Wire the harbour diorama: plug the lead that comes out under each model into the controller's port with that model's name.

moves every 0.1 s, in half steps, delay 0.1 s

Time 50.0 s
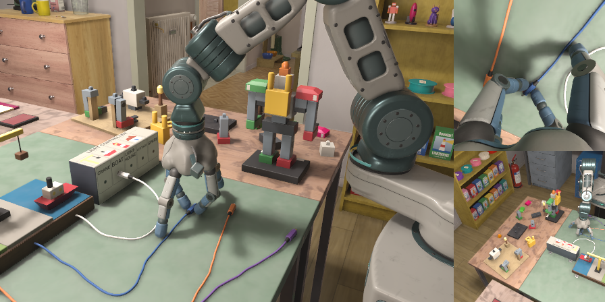C525 R486611425504600505415500553013t500485657i598500655m500517657r403500656e540501416

Rt500496501i517500490m500503500r485500491
Ri520500487r481500488
Rt500499501r485500489
Rt500499500i510500492r489500492
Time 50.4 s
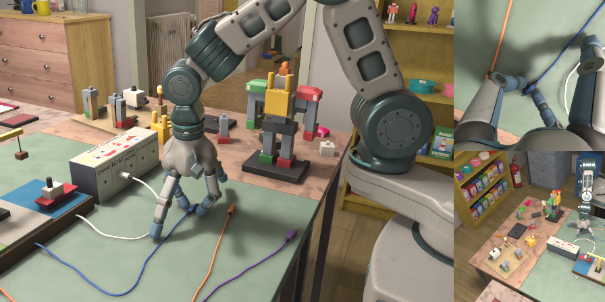C525 R487612425504600506415500553021t500480657i616500645m500520657r385500645e539501416

Ri506500495r494500495
hold
Rr498500499
Ri501500499
R500500503503492500500
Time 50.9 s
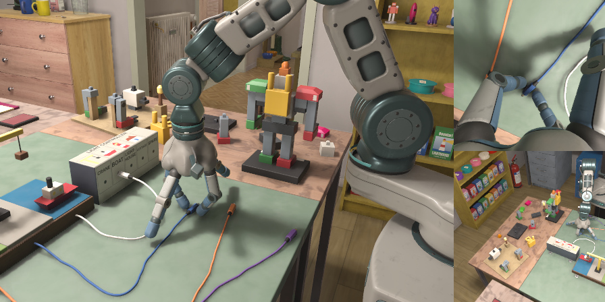C525 R486612425504600506415500553022t500479657i623500639m500520657r376500639e539501416

R497500507504486499500
R498502504503488498500
R498506501
hold
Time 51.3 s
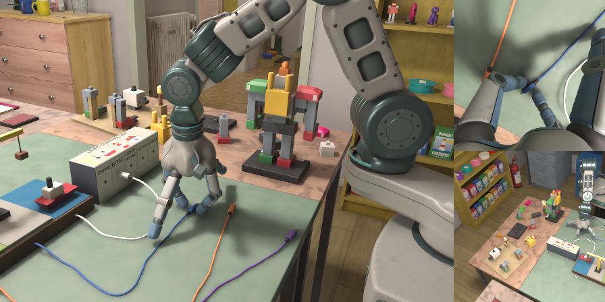C525 R486612426504600508412500547022t500480657i624500638m500520657r376500638e539501415

hold
Rt500504500m500496500
hold
Rt500504500
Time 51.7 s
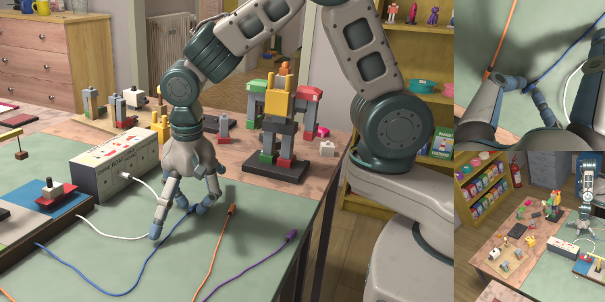C525 R486612426504600508412500547018t500481657i624500638m500519657r376500638e538501415

Rt500504500m500496500
Rt500504500m500496500
Rt500504500m500496500
Rt500504500m500496500
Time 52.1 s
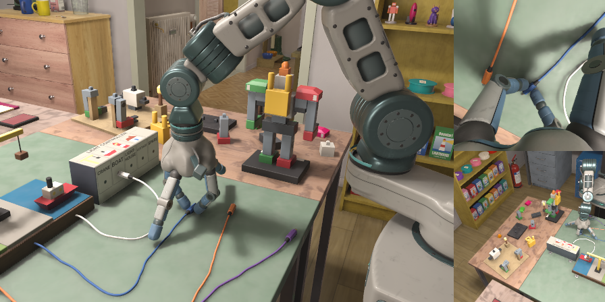C525 R486612426504600508412500547009t500486657i624500638m500514657r376500638e538501415

Rt500499500m500501500
Rt500502499i498500502m500496498r501500501
Rt500504497i494500505m500493496r504500504
Rt500504498i493500506r507500506
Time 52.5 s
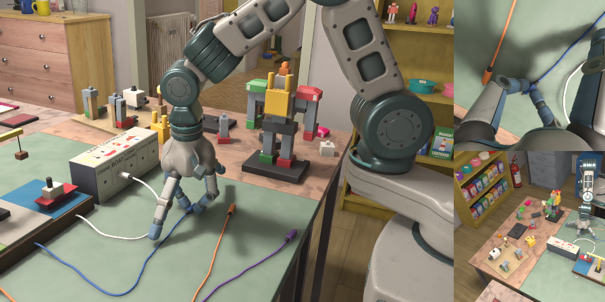C525 R486612426504600508412500547008t500487657i623500639m500513657r377500639e538501415

Ri493500505r507500506
Ri493500505r507500506
Ri493500505r506500505
Ri493500505
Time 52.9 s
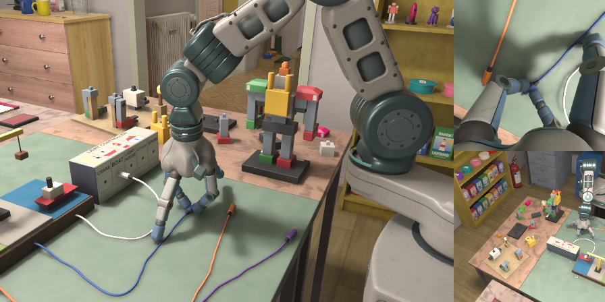C525 R486612426504600508412500547006t500487656i614500646m500513656r385500646e538501415

Ri494500504
R501500502i493500504
R501498502
R501494502
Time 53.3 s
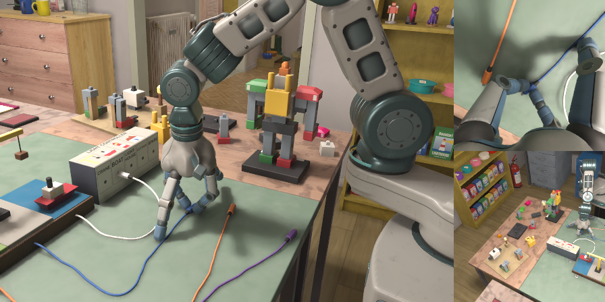C525 R486612426504600508412500547006t500487657i608500650m500513656r388500648e539501415

R500490500
R500484500
R497474500
R487454499500492500500
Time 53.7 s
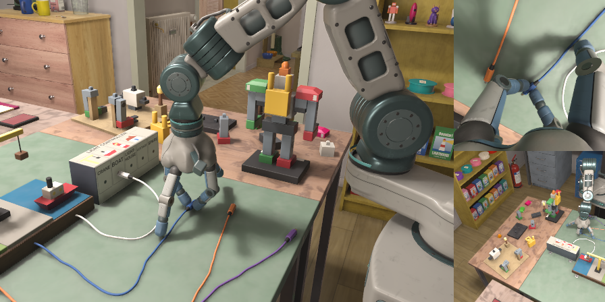C525 R486609426504600508412500547006t500487657i605500652m500513656r388500648e540500415

R472434498500486500500
R457422498500478500500
R447420498500472500500m500495498r499500499
R443434499500468500500
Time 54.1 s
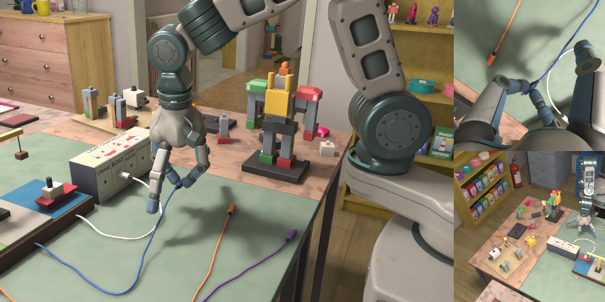C525 R479595425503600508407500536006t500487657i605500652m500513656r388500648e542499414

R440452498500466500500
R438472499500464500500
R440486498500462500500
R443496499500462500500
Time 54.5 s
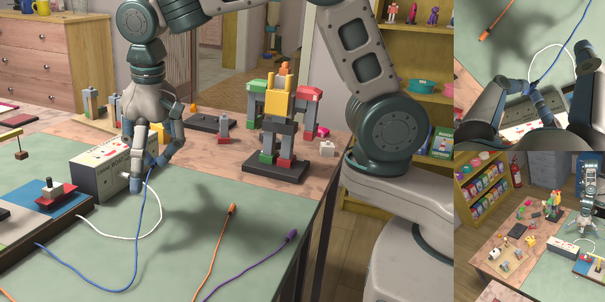C525 R467586425501600508401500511006t500487657i605500652m500513657r387500648e536501412

R444498497500464500500
R446500499500464500500
R443502499501464502500
R439504504501466502500
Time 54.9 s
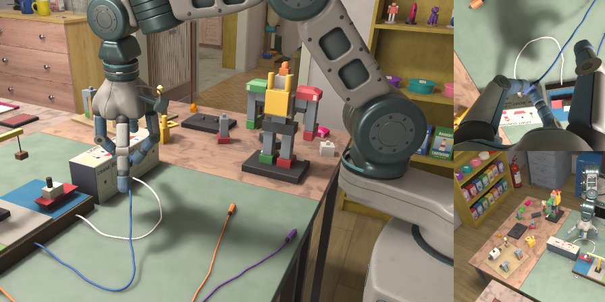C525 R455585425499600508401501483006t500487657i605500652m500513657r387500648e526506411

R434504507501470502500
R439508514501480502500
R447512518
R463514516501498502500
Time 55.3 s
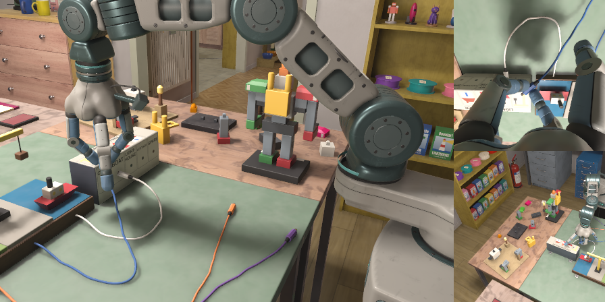C525 R442587427497600508406500465006t500487657i605500652m500513657r387500648e515515410

R475514510
R489508505
hold
hold
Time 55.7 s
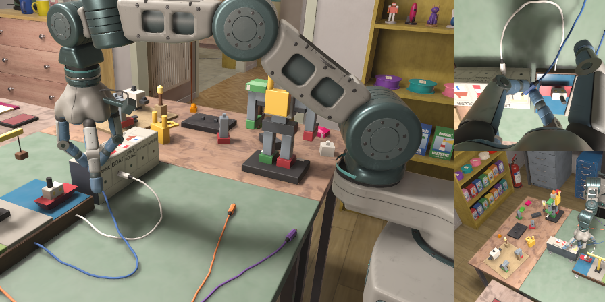C525 R437589429497600508406500465006t500487657i605500652m500513657r387500648e509521409

hold
R501502502t500502499
R501506504i502500499m500496498r498500499
Rt500501500i504500498m500497499r497500498
R500506500i506500497m500498499r496500497
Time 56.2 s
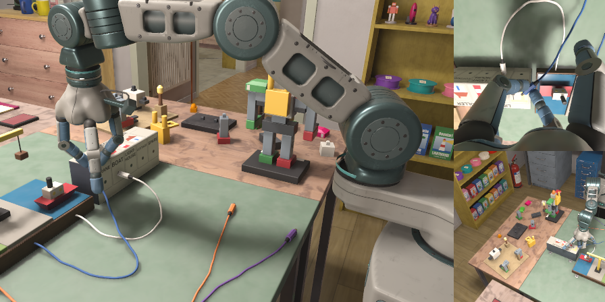C525 R437589429497600508406500465007t500487657i605500652m500513657r387500647e509521409

R500508500t500501500i507500496m500499499r496500497
R500510500i507500496r496500497
Rt500501500i506500496m500499500r497500497
R497508500t500499500i505500496
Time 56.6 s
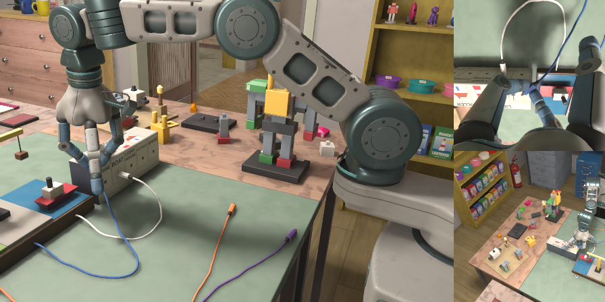C525 R437590429496600508406499465007t500487657i613500647m500513656r383500644e509521409

R500508500i504500496r498500498
R503508500i505500496r498500498
Rt500501500i503500498m500501500
R500508500i501500499
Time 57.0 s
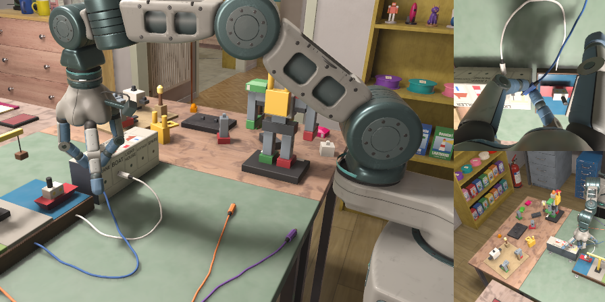C525 R437590429496600509406499465007t500486657i618500643m500513657r380500642e510520410

Rr499500499
Ri500500499m500499500
Ri501500500
hold
